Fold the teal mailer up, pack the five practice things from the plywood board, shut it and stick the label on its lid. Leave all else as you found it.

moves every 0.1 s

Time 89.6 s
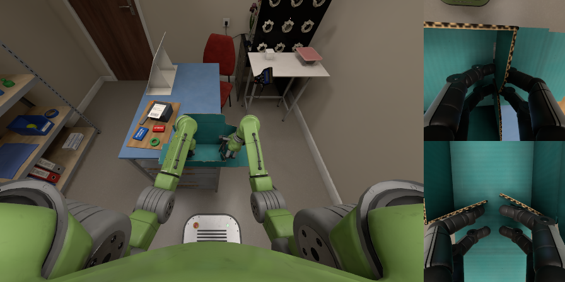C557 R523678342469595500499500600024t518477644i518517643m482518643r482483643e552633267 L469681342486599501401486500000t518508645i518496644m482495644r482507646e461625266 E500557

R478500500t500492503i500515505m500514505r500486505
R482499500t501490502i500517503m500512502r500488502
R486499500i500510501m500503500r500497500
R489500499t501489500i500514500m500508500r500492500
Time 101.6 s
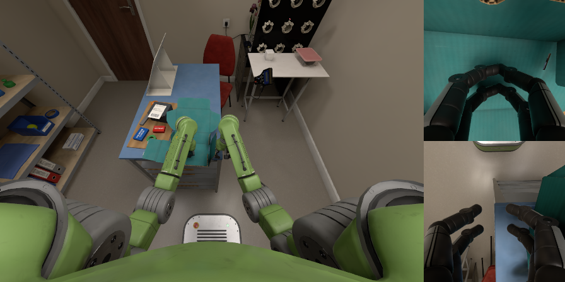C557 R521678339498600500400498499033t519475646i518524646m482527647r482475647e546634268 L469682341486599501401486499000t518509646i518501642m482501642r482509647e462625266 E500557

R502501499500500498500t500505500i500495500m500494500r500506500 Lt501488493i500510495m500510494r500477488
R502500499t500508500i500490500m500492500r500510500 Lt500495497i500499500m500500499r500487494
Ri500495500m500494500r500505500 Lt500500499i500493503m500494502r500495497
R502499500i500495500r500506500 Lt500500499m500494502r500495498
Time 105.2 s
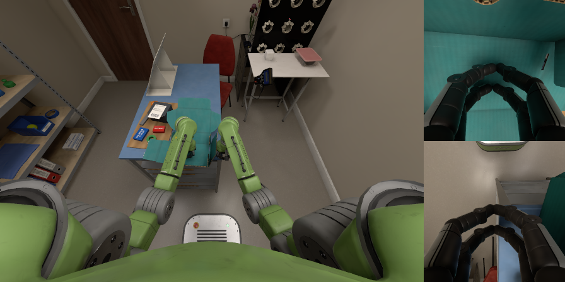C557 R522681339500600500400500499000t519495645i518504645m482505645r482495645e547635268 L469682341487599501401487500000t518509648i518495646m482489646r482505646e461625265 E500557

Rt500505496i500488494m500489494r500510494 Lm500502501
Rt500498499i500499499m500499499r500500499 Lt500496499i500500501m500502501r500499500
R502497499t500497500i500501500m500501500r500499500 Lm500502501
R513487498t500494501i500507501m500506501r500494501 Lm500503501
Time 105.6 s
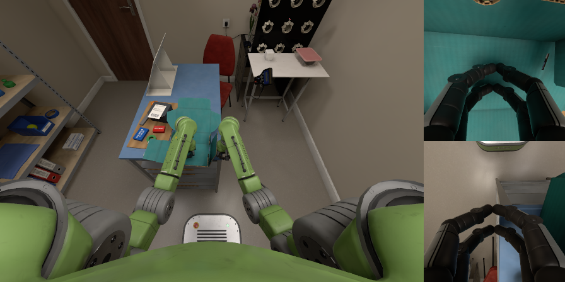C557 R523680339500600500400500499000t519491645i518505645m482507645r482493645e547635268 L469682341487599501401487500000t518508648i518496646m482491646r482505647e461625265 E500557

R523477497t500493501i500509501m500509501r500492501 Lm500504501
R527471497501501501500t500487501i500517501m500516501r500485501
R527468498502502503500t500485501i500519501m500518501r500482501 Lt500490495i500509496m500509496r500489495
R524464499504503505500t500484501i500519501m500518501r500482501 Lt500477488i500527484m500526485r500472483
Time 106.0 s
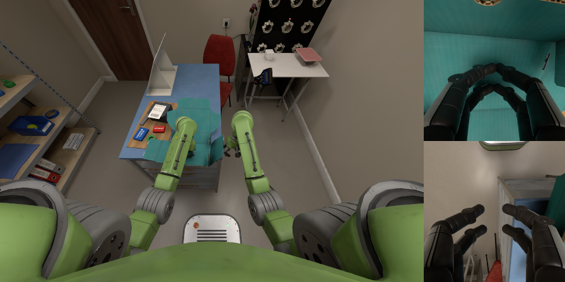C557 R534668338497600503400497501031t519476646i518523647m482523646r482477646e550632266 L469682341487599501401487500000t518507647i518496646m482494646r482505647e461625265 E500557

R521461500505503506500t500490500i500512500r500489500 L499505497499499501500t500467478i500540469m500539470r500459468
R519460500506503507500i500506500m500506500 L504504497t500465476i500542465m500541467r500457464
R516463500506504507500t500499500 L511504496500499500500
R510477499t500501500 L520504495500498500500
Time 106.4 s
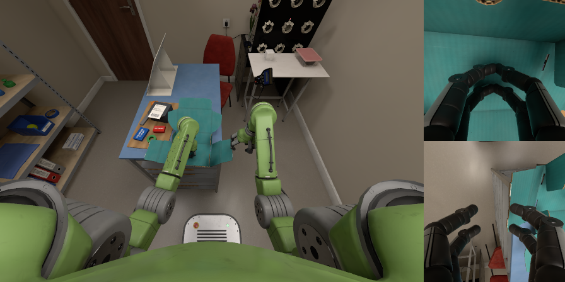C557 R541653339487599512401487505047t519468646i518531647m482531647r482469646e554626263 L472682341486599500401486499000t518506647i518497645m482495645r482504646e462625266 E500557

R504491499i500499500 L526504495500497500500
Rm500499500r500501500 L529504495500496500500
L529504496500497499500t500466476
L524503496500497499500
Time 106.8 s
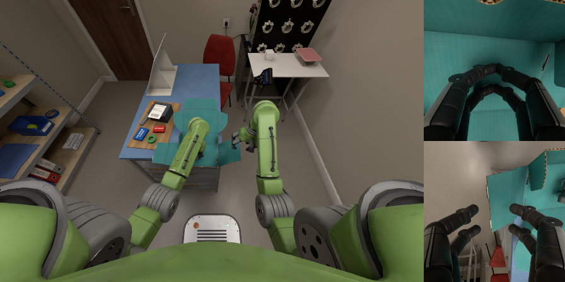C557 R541652339487599511401487505045t519469646i518530647m482531647r482469646e554625263 L482682340485599500401485495000t518506647i518497645m482495645r482504646e465624267 E500557

R500500499 L519503496
L514504496500498499500
L510504497
hold
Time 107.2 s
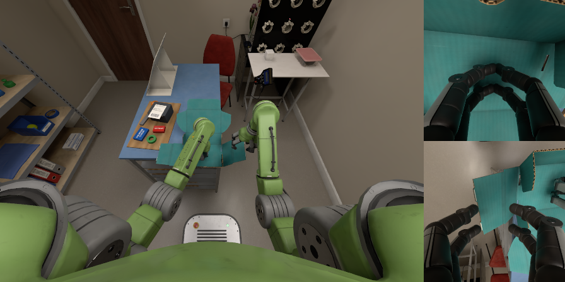C557 R541652339488599511401487505045t519469646i518530647m482531647r482469646e554625263 L487682339485599499401485493000t518506647i518497645m482495645r482503646e467623268 E500557

hold
hold
R483502512501499498500t500503500i500496500m500496500r500503500e494499510 L499496498t500467477i500541466m500539469r500459466
R467505524503498495500t500504500i500495500m500495500r500504500e488497520 L495489499t500475485i500531479m500531480r500468478
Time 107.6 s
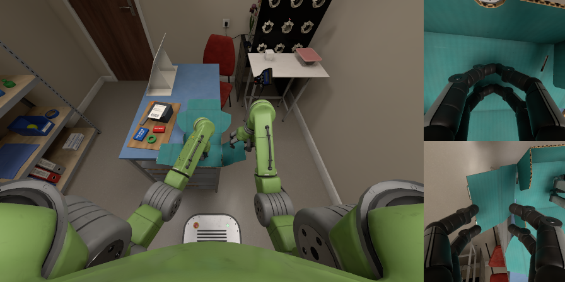C557 R537653342489599512401489504042t519471646i518529647m482529647r482471646e553625264 L487681339486599499401486493000t518506647i518497646m482494645r482504646e467623268 E500557

R459508529504498493500t500504500i500495500m500495500r500504500e483497523 L480487503501504499500t500495495i500507494m500508495r500493494
R461512527504498493500t500504500i500495500m500495500r500504500e482502522 L468493505500508500500t500508499i500490500m500492501r500510500e494501497
R466520520504498494500t500504500i500496500m500496500r500504500e489503513 L474502504500507500500t500509500i500489501m500491502r500511501e493506498
R473527514503498495500t500504500m500497500r500504500 L489509501m500492502
